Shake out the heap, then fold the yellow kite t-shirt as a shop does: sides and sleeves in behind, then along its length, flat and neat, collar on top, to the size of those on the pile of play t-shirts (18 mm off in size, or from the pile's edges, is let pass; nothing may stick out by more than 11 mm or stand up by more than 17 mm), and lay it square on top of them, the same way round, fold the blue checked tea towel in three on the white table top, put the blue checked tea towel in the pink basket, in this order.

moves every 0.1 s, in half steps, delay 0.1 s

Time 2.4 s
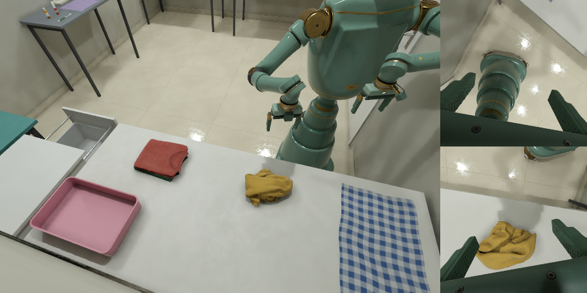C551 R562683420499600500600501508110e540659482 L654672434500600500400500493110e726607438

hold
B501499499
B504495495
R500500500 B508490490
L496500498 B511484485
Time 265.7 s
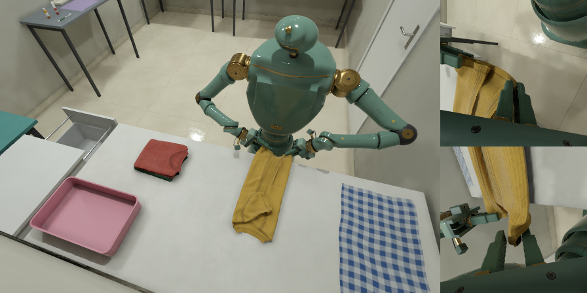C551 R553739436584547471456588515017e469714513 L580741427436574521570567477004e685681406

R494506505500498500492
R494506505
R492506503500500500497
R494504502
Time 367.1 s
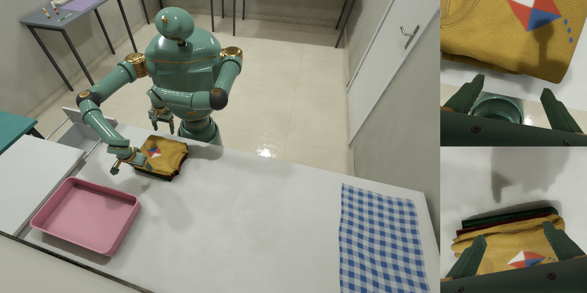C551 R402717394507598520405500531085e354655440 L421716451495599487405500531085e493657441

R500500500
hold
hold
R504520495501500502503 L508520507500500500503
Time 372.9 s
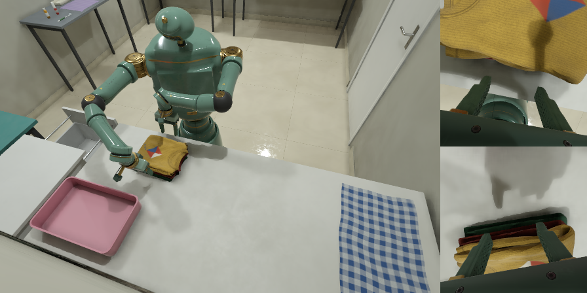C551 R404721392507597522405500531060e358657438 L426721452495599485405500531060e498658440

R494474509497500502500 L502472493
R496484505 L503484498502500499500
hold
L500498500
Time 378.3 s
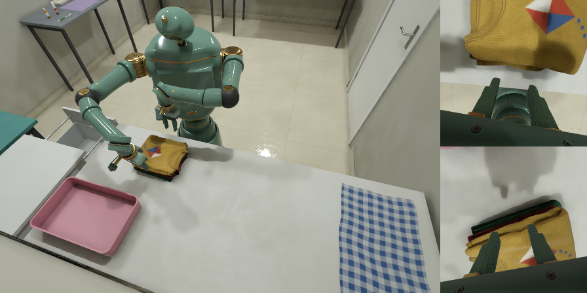C551 R404714393507599514415498553042e354651440 L436707446498600494412501547038e509653439

R507486502496524505496 L553498474503526498500
R510486503495522504500 L556498471502530499500
R508484504497522502500 L556500468500530497500e555524504
R507484502498522504500 L559500466500530497500e555526507
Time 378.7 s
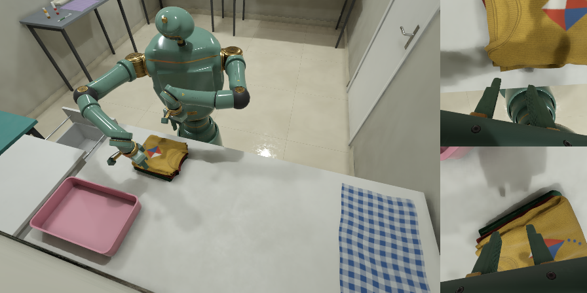C551 R406711394506599510426498567038e354648440 L447707439498600496424501565038e521657439

R507486502496522505497 L563500464502530499497
R510486503495522504500 L566500461502530499500
R508484504497524502500e503480500 L567500460502530496500
R508484504498524504500e506478501 L569498459500528497500
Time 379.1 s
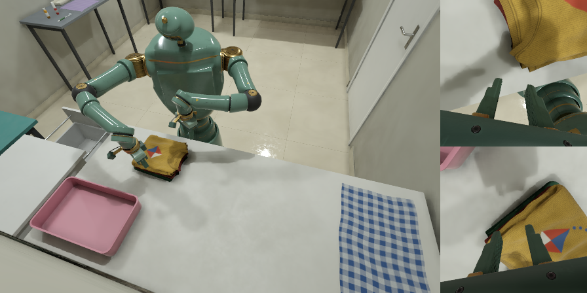C551 R408708394505600507439498579035e354645441 L461707430498600498441501580035e534661442

R508486504496522505500e506480501 L572500456502528499497
R507486502495522504500e504480502 L575500454502530499500
R505490504497522502496e504482502 L577500453500530497500
R506488501498524504500e506486501 L579498449500530497500
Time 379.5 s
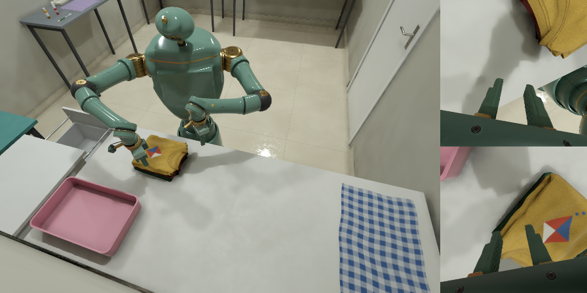C551 R409705394503600504452499587032e355640441 L475707421498600499457500590032e545665447

R505490504496524505500e507486500 L583500448500530497500
R504490502496522505500 L585500447500530497500
R503490500495520504500 L582498449500528497503
R501496502498512501500 L550500470500516500500
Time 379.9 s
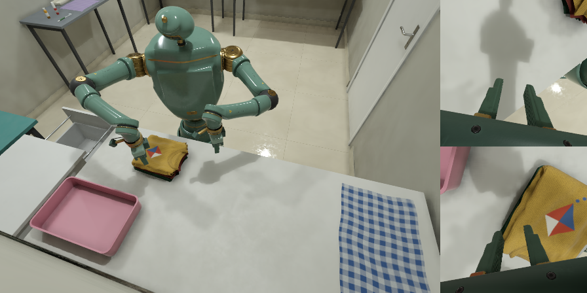C551 R410703395500600500469500595031e357637441 L496707408500600501481499598035e552668451

R501498502500504500503 L517500490500506500495
L499498498499500498500
R498498501500500500496
hold
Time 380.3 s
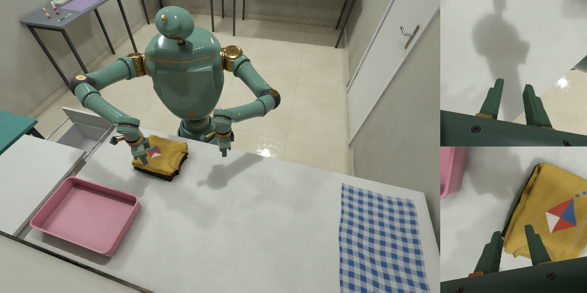C551 R410703395500600500471500596034e357637441 L498707407500600500483500599030e552668452

hold
R501500502
hold
hold
R530494507500510500500 L512502493499508498500e500512500
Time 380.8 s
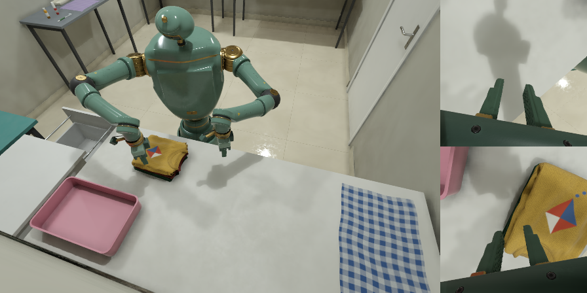C551 R410703395500600500471500596030e357637441 L498707407500600500483500599030e552668452

R561492515500522500500 L525504487499518496500
R573494518500526500500 L536506481500520493500
R573496518500526500500 L539504476500520493500
R573496518500526500500 L543506473500520493500
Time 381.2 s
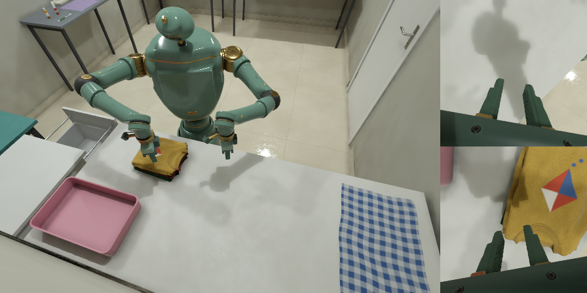C551 R425702398500600500488500599030e367634438 L504708402504600500497500600030e553670452

R573498518500526500500 L547506470500522493500
R576502518500526500500 L549506469498522494500
R577506520500524500500e567486493 L549508469498520494500
R577512520500524500500 L547508470497520492500
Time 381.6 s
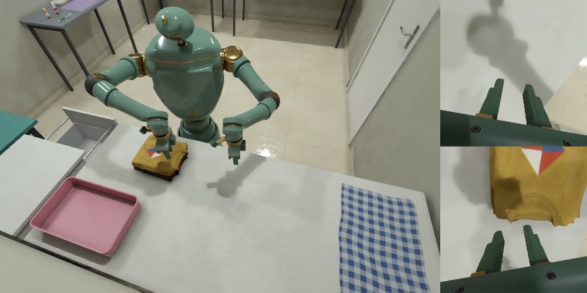C551 R442703401500600501508500600030e380631435 L515710395509600498513501599030e553673453

R577518520500524500500 L547506470498520491500
R579526519499524498500 L543506471500520493500
R579530519499524498500 L540504473498520494500e490520500
R580534520500524500500 L535504479497520492500
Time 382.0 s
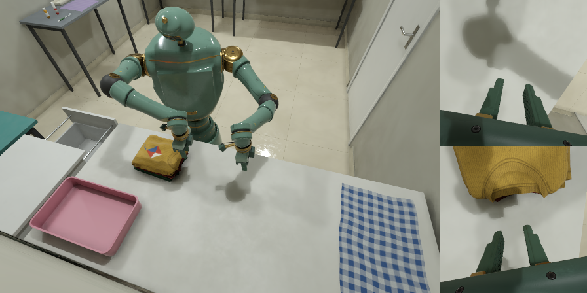C551 R459708405500600500526500597030e396633434 L524711389513599496528500596030e551676452

R577534520500522500500 L527504483497518492500
R547520513499512498500 L514502489499512496500
R514506505499504498500
L498496501
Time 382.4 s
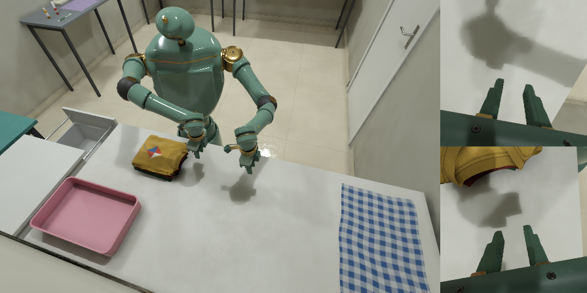C551 R470713408500600501536499593030e406636435 L528712386516599494537499593030e550678452

hold
R500498500
B501503500
B503509501
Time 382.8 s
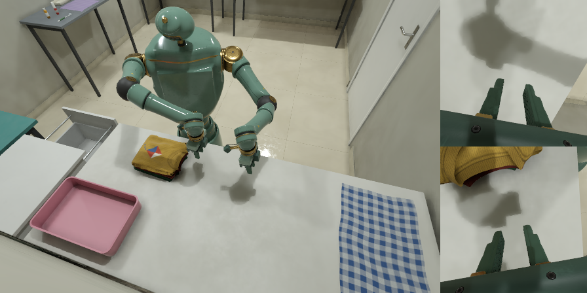C551 R470713408500600500536499593030e407636435 L528712386516599494537500593030e551678452

L503500500 B504516501
B506522501
B508528501
B509534502
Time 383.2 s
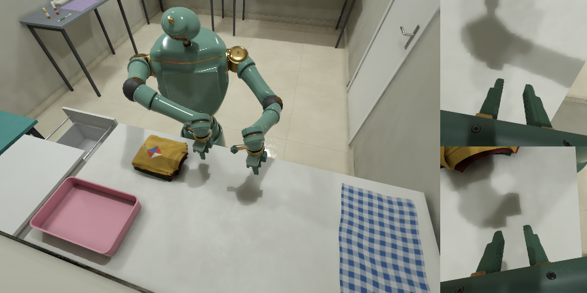C551 R480713406500600500536499593030e416636433 L539712385516599494536500593030e560678451

B510540502
B512546502
B514551503
B515555503
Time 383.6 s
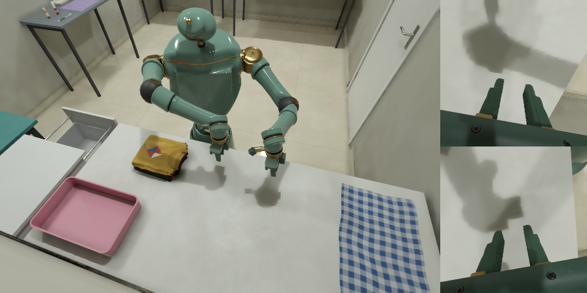C551 R500713402500600500535499594030e437636428 L560712381516599494535500593030e581678448

B516559503
B517563503
B517566503
B518568503
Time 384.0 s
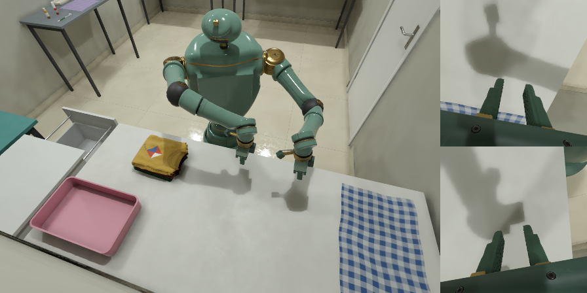C551 R529713397500600500534499594030e465636423 L588712377516599495535500594030e609678444

B519569504
B518570504
B518571503
B519571503
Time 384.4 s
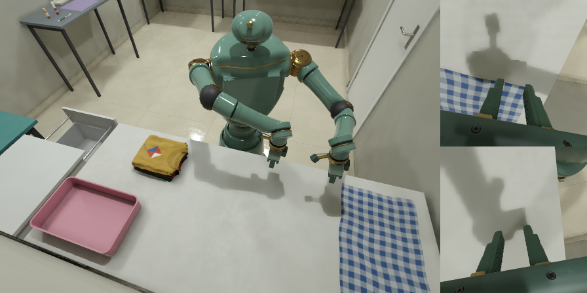C551 R561713392500600500533499594030e497636417 L621712373516599495534500594030e641678439

B518568504
B518568504
B518566503
B517563503
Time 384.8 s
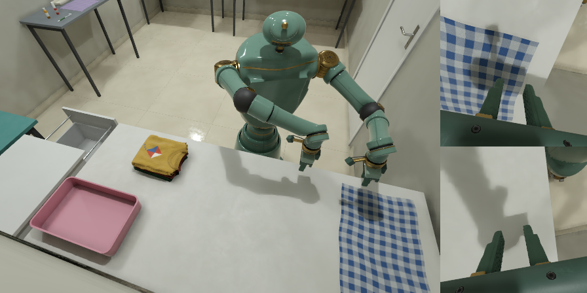C551 R593713387500600500532500595030e528636412 L653712369516599495533500595030e671678435

B516559503
B514555503
B513551502
B512546502
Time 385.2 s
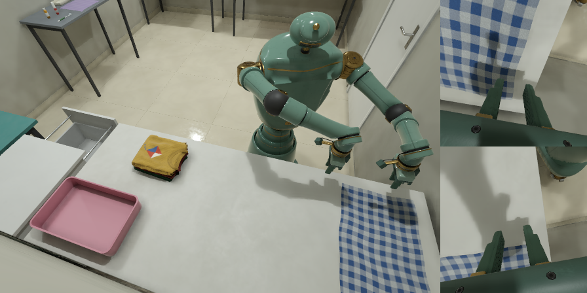C551 R618713384500600500532500595030e554636408 L678712365516599495532500595030e697678433

B511540503
B510535502
B508529501
B506522501
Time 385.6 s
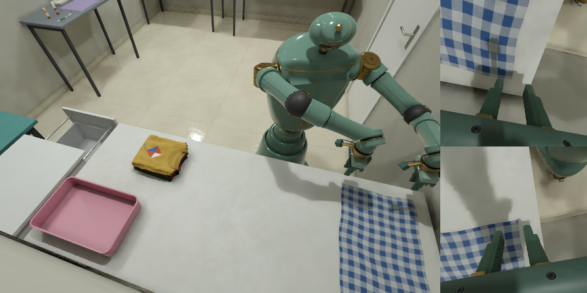C551 R635713381500600501531500595030e570636405 L695712363516599495531500595030e713678431

B504516501
B502509501
hold
hold
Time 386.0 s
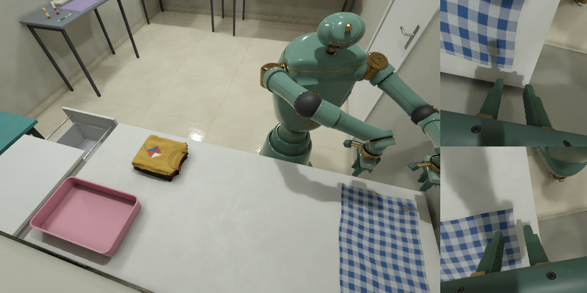C551 R640713381500600500531500595030e575636405 L700712363516599495531500595030e718678430

hold
hold
R506522498 L503522500501500502500
R509546496500500500504 L502546499501500504504
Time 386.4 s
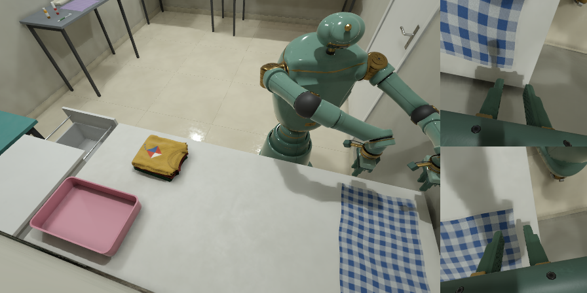C551 R640715381500600500531500595030e576638404 L700714363516599495531499595030e718679431

R511554494 L500554497501500504500
R511550494 L503550498501500504500
R510546497 L502546499
R509544498 L500542500500500503500
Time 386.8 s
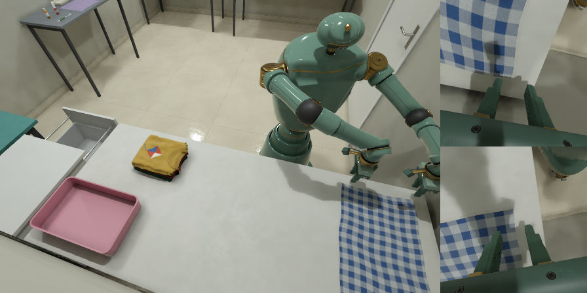C551 R642726380500600501531499595034e580646404 L700725362513599497531499595034e716685432

R508538497 L502538499501500504500
R505534496 L503534500501502504500
R504530499 L501530502501502504500
R503524500497502500500 L500524500501500504500
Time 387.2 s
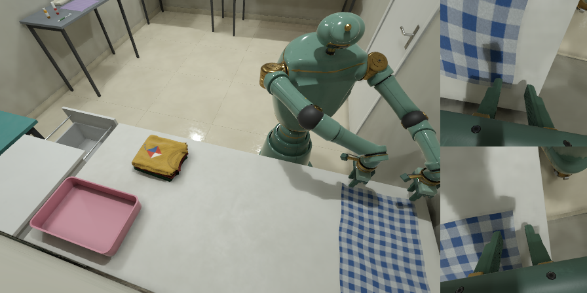C551 R644734379500600501531499595034e582652404 L701733362509600497532499595034e714689433

R501520502 L500520500
R500518500 L500518500
R500516500e507508502 L500516500
R500514500e504506502 L501514502
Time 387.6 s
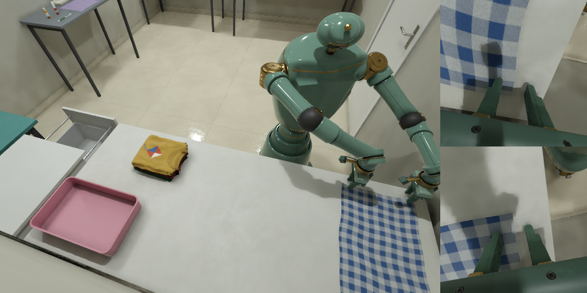C551 R644739379500600500532500595034e583655405 L701738362508600498531500595034e713690433

R500512503e503506500 L501512502
R500512503e503508500 L501510502
R498510501e503508500 L500506500
R498512501e503508500 L502506499
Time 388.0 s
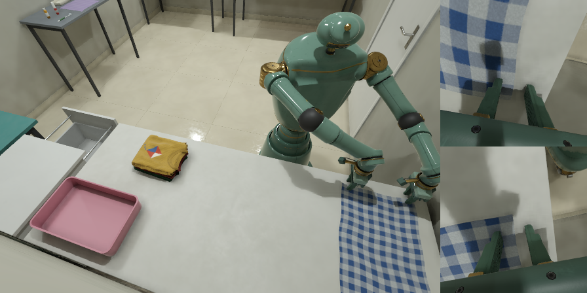C551 R644740378500600499532501595034e584655405 L701740362508600497531500595034e713691434

hold
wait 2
R500508503
R498506501503500500495 L500504500500500500495
R499506498 L502504499
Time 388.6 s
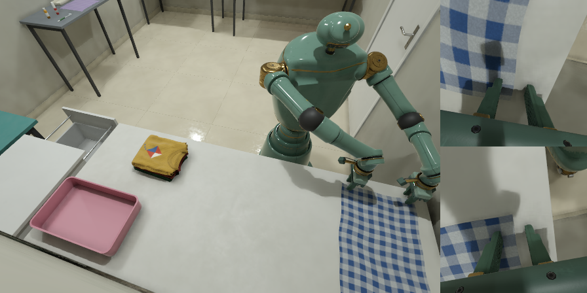C551 R644740378500600499532501595034e584655405 L701740362508600497531500595032e713691434

R499506498503500498496 L500504497502500499496
R498506497502500499500 L499504496
R498506497503500500496 L499504496502500499496
R496506495 L499504496
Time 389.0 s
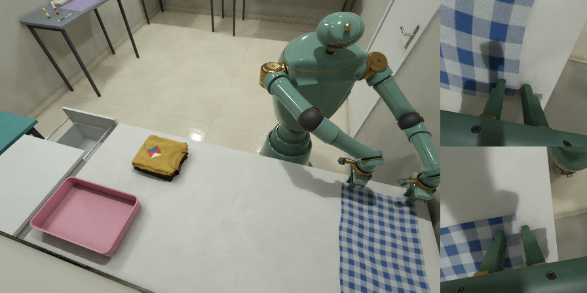C551 R644740378500600499532501595021e584656405 L701740361508600497531500595021e712691433

R496506495500500500494 L499504496500500500495
R498506494 L498504494
R496506495500500500496 L499504496500500500495
R496506495 L499504496
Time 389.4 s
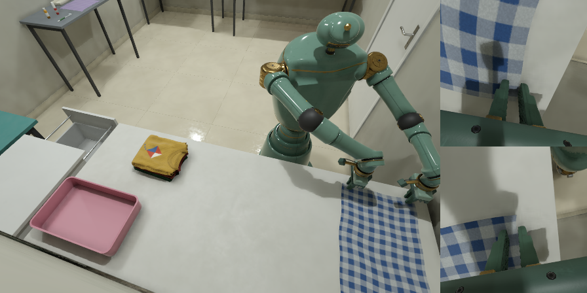C551 R643740377500600499532500595013e583656405 L701740360508600497532500595011e711690432

R496506495500500500495 L498504497500500500497
R496506495 L498504494
R496506495501500502497 L498504494502500499497
R498506494 L499504496
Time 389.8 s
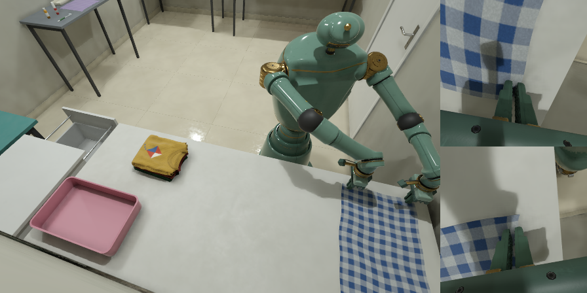C551 R643740376500600499532500595000e583657405 L700740359508600497532500595000e710690431

R498506494500500500506 L498504497499500498506
hold
hold
hold
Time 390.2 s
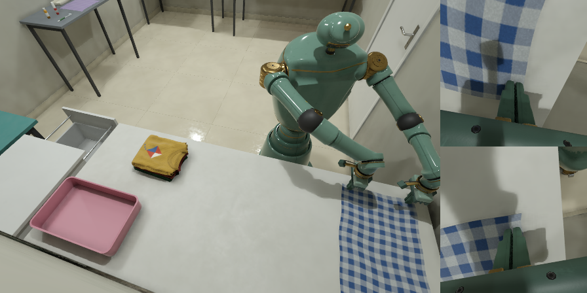C551 R643740375500600500532500595002e583657405 L700740359508600497532500595002e710690431

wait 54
R498498501 L500496500
R498490501500498500515 L500490500500500500515
R498490497 L499490496
R496494491500500500515 L497494492500500500521
R494498485 L495498486
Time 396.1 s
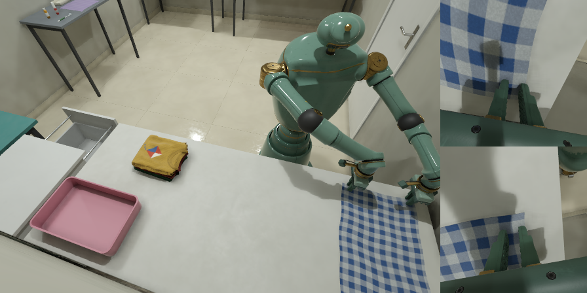C551 R642738375500600500531500595030e583656404 L700738358508600497532500595030e709689430

R494500482500500500515 L491500482500500500514
R494500482 L492498483
R496500488 L496498488
R498502494 L498502494
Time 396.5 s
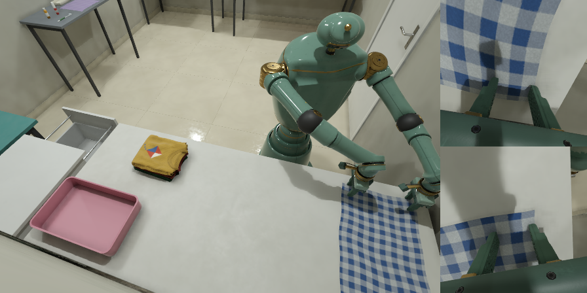C551 R641739370500600500531500595046e583658404 L699738354508600497532500595046e705686427

R499504498 L499504498
R500506500 L500506500
R500508500500500500494 L500510500500500500494
R500506500 L499506498
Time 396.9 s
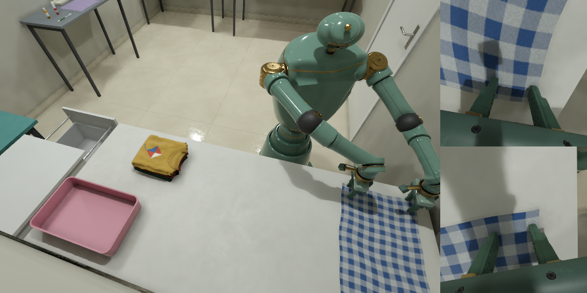C551 R641740370500600500531500595044e583659405 L698740353508600497532500595045e704687427

R498504497500500500492 L498504497500498500493
R498504494 L498504494
R497504492500500500495 L498504494500500500494
R497504492 L498504494
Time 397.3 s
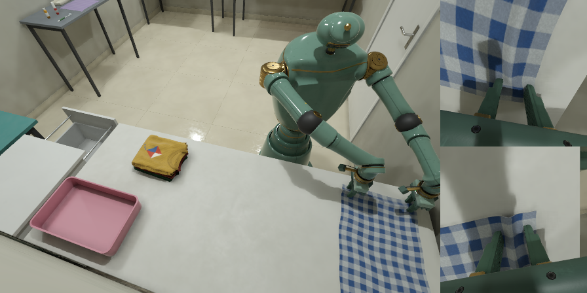C551 R641740369500600500531500595027e583660405 L698740352508600497531500595027e703686426

R498504494500500500494 L498504494500500500494
R498504494 L498504494
R497504492500500500494 L498504494500500500493
R497504492 L497504492
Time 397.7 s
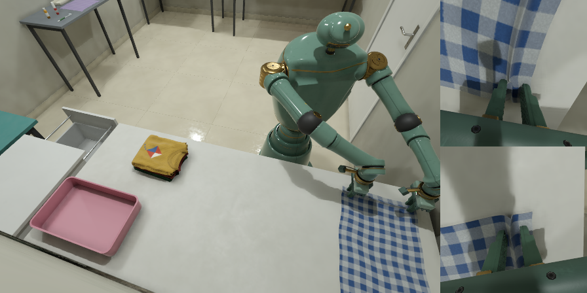C551 R640740368500600500531500595015e584660405 L698740351508600497531500595014e701684424

R497504492500500500495 L497504492500500500495
R497504492 L497504492
R498504494500500500496 L498504494499500498497
R498504494 L500502493
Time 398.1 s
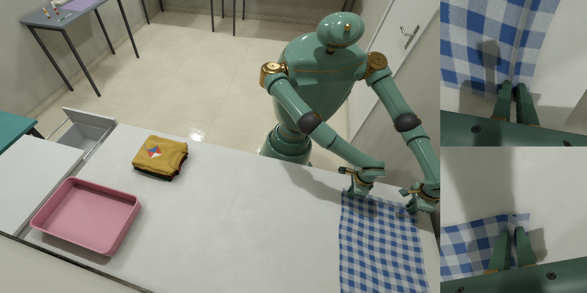C551 R640740366500600500531500595003e584661405 L697740350508600497532500595003e699683423

R498504494500500500504 L498502494500500500500
hold
hold
hold
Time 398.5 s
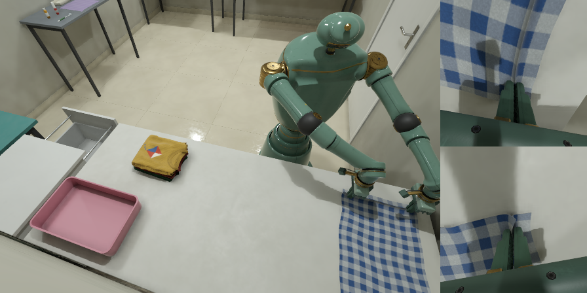C551 R639740365500600500531500595004e584661405 L697740349508600497532500595003e698682422

R497504500498500501495 L500502500500500500495
hold
hold
R500504500
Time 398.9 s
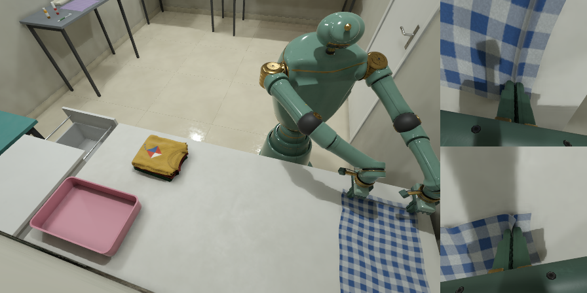C551 R639740365500600500531500595002e584661405 L697740349508600497532500595002e698682422

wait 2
R498486497 L500486497
R496470495 L499468496498500501500
R496458495498500501500 L496456495497500502500
R496452498497500502500e496460498 L496452498497500502500
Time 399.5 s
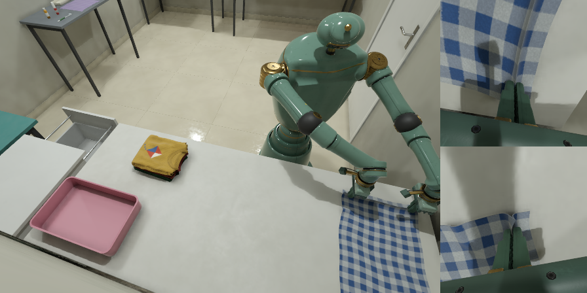C551 R639736364500600500531500595002e583658404 L696736348508600496532501595002e699681422

R496452498494500502500 L496450498497500502500
R497452500494500502500 L497450500495500504500
R496448501494500502500 L497448500495500504500
R497446502495500504500 L496446501495500504500
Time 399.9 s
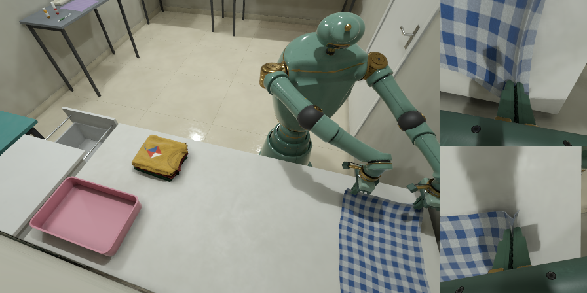C551 R638725364499600495531505595002e581649404 L696725347505600493532505595002e702679423

R494442502495500504500 L496442501492500503500
R492440503492500503500 L495440504492500503500
R491436502490498503500 L493436508491500504500
R490432503488498504500 L492432509489498506500
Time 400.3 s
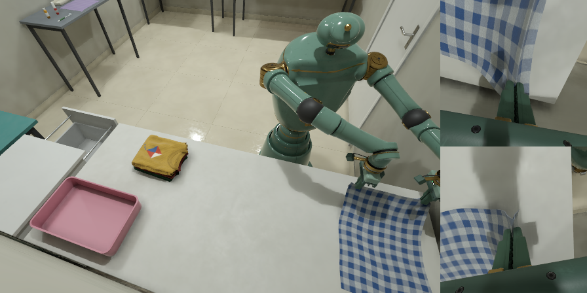C551 R637712364497599490531511595002e578639405 L695712347503599488532511594002e706676424

R486430505488496504500e486442511 L490430510489496506500
R485428506488496504500e486440515 L488426511489496506500e510488500
R484426505486496505500 L486426515486496505500e526482508
R482428506486496505500 L485428516486496505500
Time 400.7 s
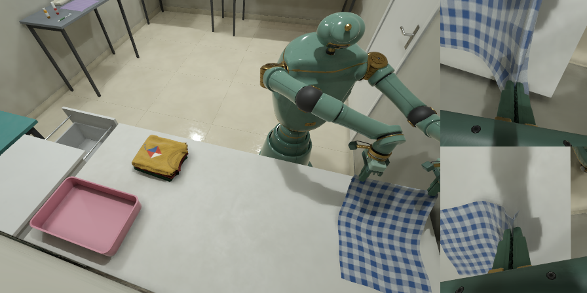C551 R635697365495598480528520594002e574626408 L692697350499598479529521594002e711673425

R482430506486494505500 L485428516486496505500
R480432507486494505500 L483430518486496505500
R479432508486494505500 L481432521486496505500
R477432512486494505500 L479432525485494506500
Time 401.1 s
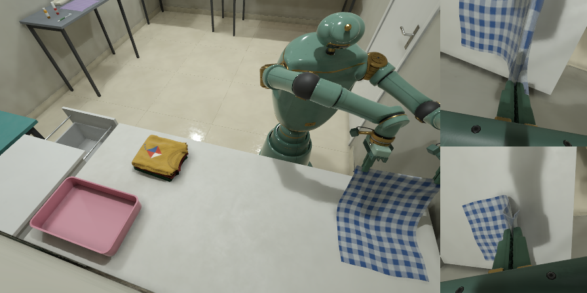C551 R631682366493595470523531592002e569616412 L689682353497595468525531592002e717667427

R473432517485494504500 L477432532485492506500
R469432523485492504500 L474430539486492505500
R466434525485490504500e461450534 L471432544486492505500
R465436526485490504500 L470434547485492504500
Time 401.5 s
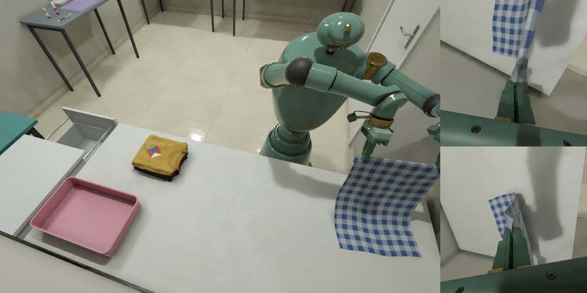C551 R624665371493590457516544589002e561605418 L683665362496590456517544588002e722660430

R464438529485490504500 L469438548485490504500
R464440529485490504500 L467438549486490505500e514458512
R466444528487492502500 L467442549488490504500e510456510
R467446527488492501500 L469446548488490504500
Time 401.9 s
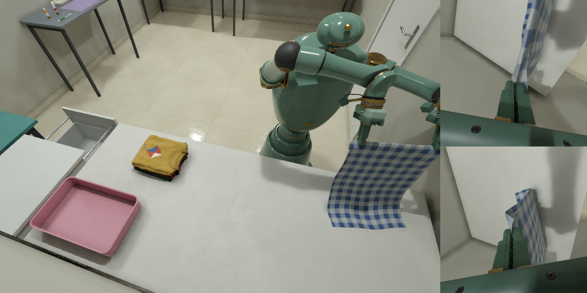C551 R618654376495585448509553585002e551597426 L677653371497585447511553584002e726651433

R469452525490490503500 L471452544490490503500
R471454524490490503500e454498512 L471454541490492503500
R472456523490492500500e453510500 L470454540490492503500
R471458521490492500500e455510503 L470456540491492502500
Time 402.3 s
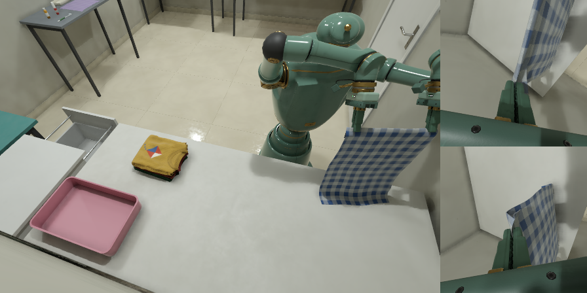C551 R611643382498580441503559580002e540597429 L671643381499580440504560580002e726640435

R469460523491492502500e458504511 L468458541491492502500
R471460524491492502500e458504511 L469460543491490502500
R472462523490492500500e460508507 L471460541491490502500
R471466521492492499500e460508510 L470464540493492500500
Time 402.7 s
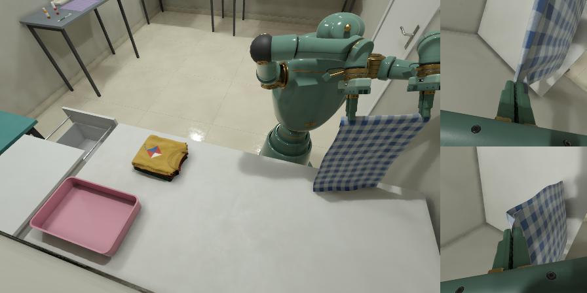C551 R605635387502576435498565576002e531598431 L665635389503575434498566575002e724628438

R471468521493492500500e462510509 L470466540493492500500
R472470523493492500500e465514506 L470468540493492500500
R472474523493492500500e466514508 L470472540494492502500
R474476519494492499500 L472476536496492501500e480442530
